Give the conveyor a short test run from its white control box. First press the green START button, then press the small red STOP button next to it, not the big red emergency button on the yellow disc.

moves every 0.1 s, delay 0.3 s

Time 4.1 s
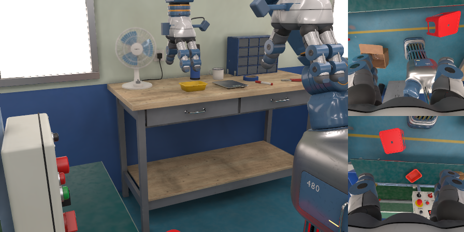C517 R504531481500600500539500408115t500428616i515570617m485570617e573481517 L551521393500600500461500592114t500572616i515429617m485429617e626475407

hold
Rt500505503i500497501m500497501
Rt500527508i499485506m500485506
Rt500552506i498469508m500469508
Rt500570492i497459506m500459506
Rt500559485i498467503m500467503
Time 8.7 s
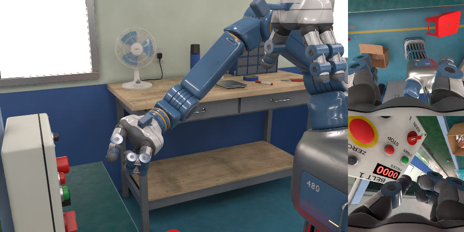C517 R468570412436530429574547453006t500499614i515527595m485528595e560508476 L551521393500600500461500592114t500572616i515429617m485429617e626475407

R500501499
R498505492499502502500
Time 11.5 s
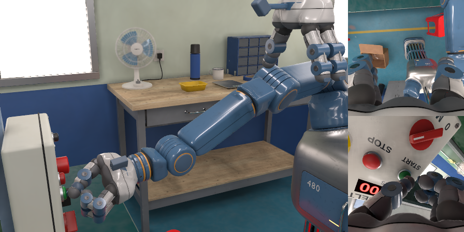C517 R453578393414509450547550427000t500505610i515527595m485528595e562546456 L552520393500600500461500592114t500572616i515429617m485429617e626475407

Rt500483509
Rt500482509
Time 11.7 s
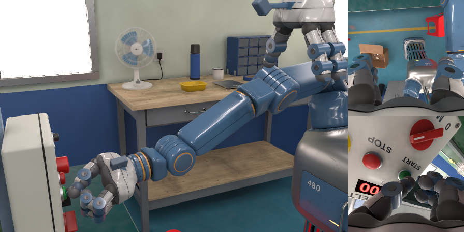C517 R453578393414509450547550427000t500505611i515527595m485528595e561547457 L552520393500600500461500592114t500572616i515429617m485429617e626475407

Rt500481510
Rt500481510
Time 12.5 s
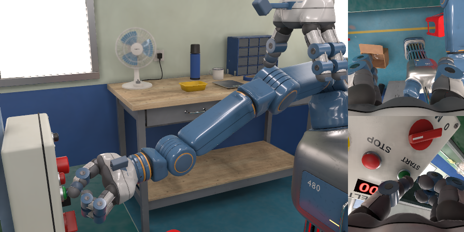C517 R454579392414509450548550428005t500500613i515527595m485528595e562546456 L551521393500600500461500592114t500572616i515429617m485429617e626475407

R507498516t500490504
R505499518t500498501
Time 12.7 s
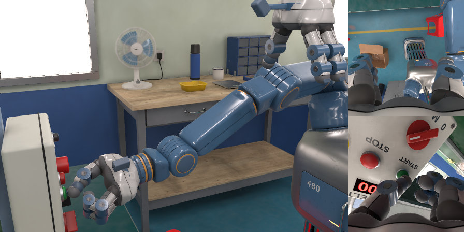C517 R455579393414509450548550428010t500495616i515527595m485528595e563542455 L551521392500600500461500592114t500572616i515429617m485429617e626475407

R502500521t500510496
R497499523t500511496
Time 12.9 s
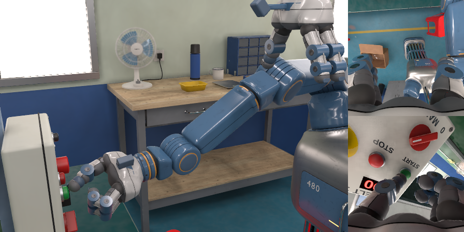C517 R456578397414509450547550427018t500487620i515527595m485528595e564538454 L551521393500600500461500592114t500572616i515429617m485429617e626475407

R491499522t500510496
R487499518
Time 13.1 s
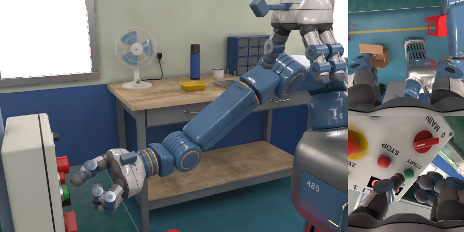C517 R457579401414509450547550427017t500488619i515527595m485528595e565534455 L551521393500600500461500592114t500572616i515429617m485429617e626475407

R486500510t500504498 L500500500
R486500504
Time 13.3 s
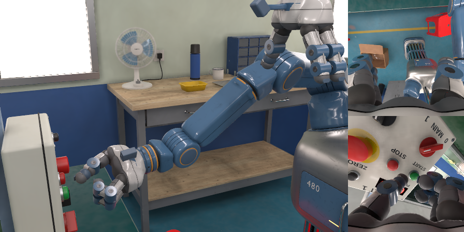C517 R455578406414509450547550427010t500495617i515527595m485528595e563533457 L551521393500600500461500592114t500572616i515429617m485429617e626475407

R488500499
R490499497
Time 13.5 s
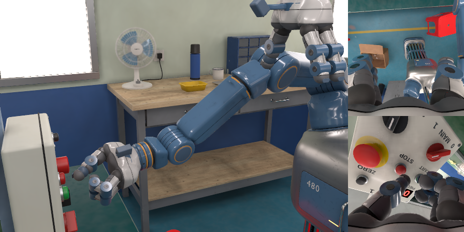C517 R452578408414509450547550427007t500498615i515527595m485528595e561534459 L551521393500600500461500592114t500572616i515429617m485429617e626475407

R492499496
R492500495
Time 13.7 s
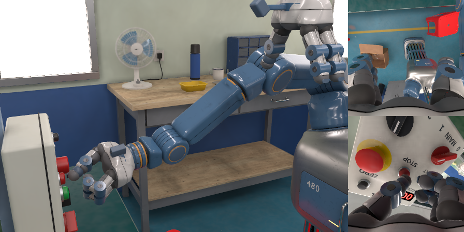C517 R449578408414509450547550427006t500499615i515527595m485528595e559537461 L551521393500600500461500592114t500572616i515429617m485429617e626475407

R492500494
R492501493t500497502
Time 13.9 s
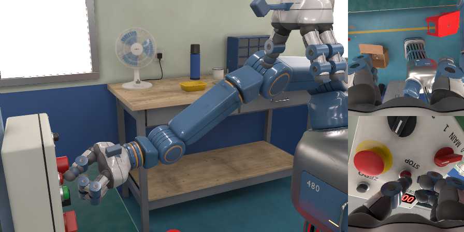C517 R447578408413509451547550427003t500502613i515527595m485528595e558538461 L552520393500600500461500592114t500572616i515429617m485429617e626475407

R493502492t500494504
hold
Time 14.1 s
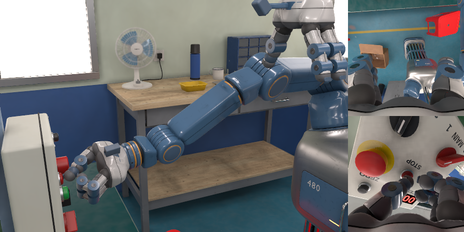C517 R447578409413509451547550427001t500503612i515527595m485528595e557540462 L552520394500600500461500592114t500572616i515429617m485429617e626475407

Rt500491505
Rt500491506
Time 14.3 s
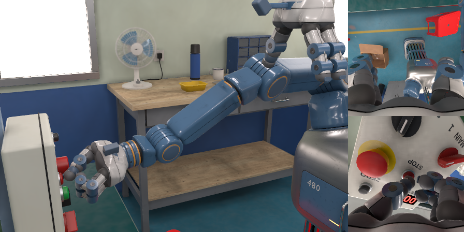C517 R446578409413509451547550427000t500505611i515527595m485528595e557540462 L552520394500600500461500592114t500572616i515429617m485429617e626475407

hold
R498502494t500489507
R503501497
R509500502t500490506
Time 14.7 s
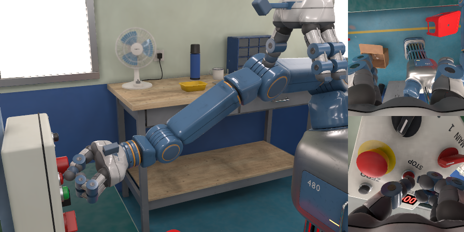C517 R447578409414509451547550427001t500504611i515527595m485528595e557540462 L552520394500600500461500592114t500572616i515429617m485429617e626475407

R517497509t500491505
R526495516t500492504
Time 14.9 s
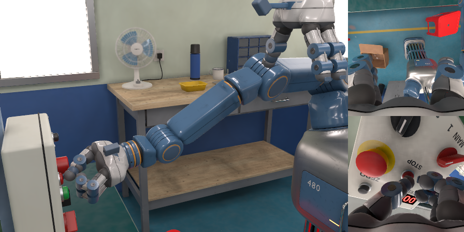C517 R447578408414509450547550427003t500502613i515527595m485528595e558538461 L551521393500600500461500592114t500572616i515429617m485429617e626475407

R532496518t500501499
R533497518t500505497
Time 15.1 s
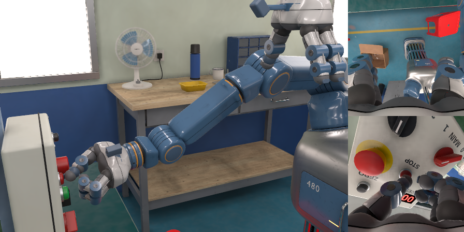C517 R450578409414509450547550427008t500497616i515527595m485528595e560533460 L551521392500600500461500592114t500572616i515429617m485429617e626475407

R531497517
R527496515
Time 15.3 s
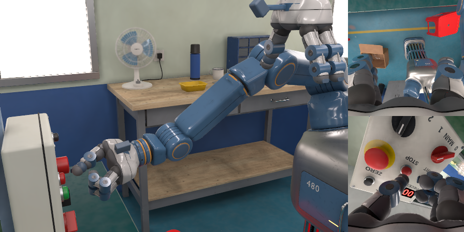C517 R456577413414509450547550427012t500493618i515527595m485528595e564526459 L551521393500600500461500592114t500572616i515429617m485429617e626475407

R522497513t500503499
R515498508e505489502
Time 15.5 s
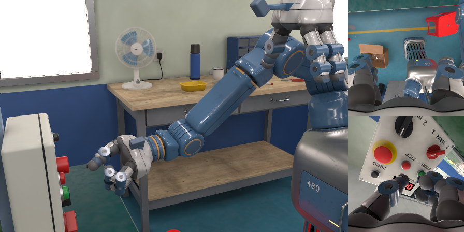C517 R463577417414509450547550427009t500496616i515527595m485528595e567520458 L551521393500600500461500592114t500572616i515429617m485429617e626475407

R508499505
hold
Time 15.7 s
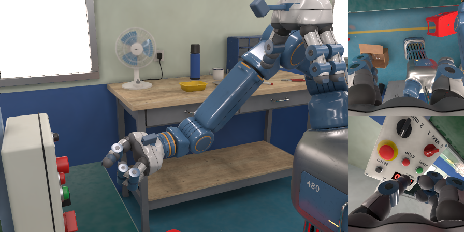C517 R468576420414509450547550427007t500498615i515527595m485528595e570516458 L551521393500600500461500592114t500572616i515429617m485429617e626475407

R501499500
R501499500
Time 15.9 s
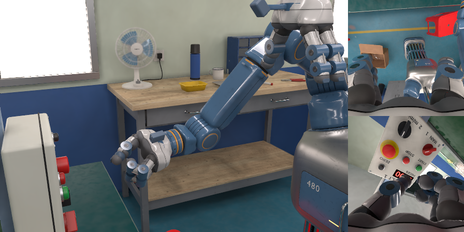C517 R471576421414509450547550427006t500499614i515527595m485528595e570514459 L551521393500600500461500592114t500572616i515429617m485429617e626476407

hold
hold
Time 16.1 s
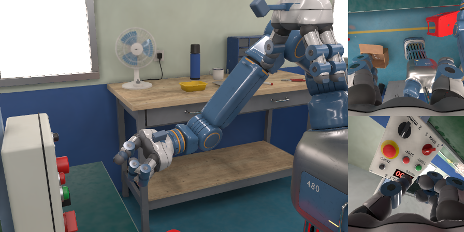C517 R471576422414509450547550427006t500499614i515527595m485528595e570514459 L551521393500600500461500592114t500572616i515429617m485429617e626476407

hold
Rt500496502i500501503m500501502
Rt500479508i500508513m500508513
Rt500454509i500524523m500524522
Rt500438502i500538520m500538520
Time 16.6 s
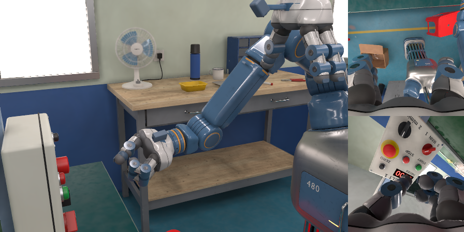C517 R471576422414509450547550427006t500499614i515527595m485528595e570514459 L551521393500600500461500592114t500572616i515429617m485429617e626476407

Rt500446495i500536510m500536510
Rt500464492
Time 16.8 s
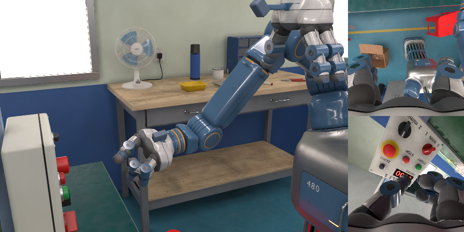C517 R471576422414509450547550427018t500490619i515531602m485531603e570514459 L551521393500600500461500592114t500572616i515429617m485429617e626476407

hold
hold
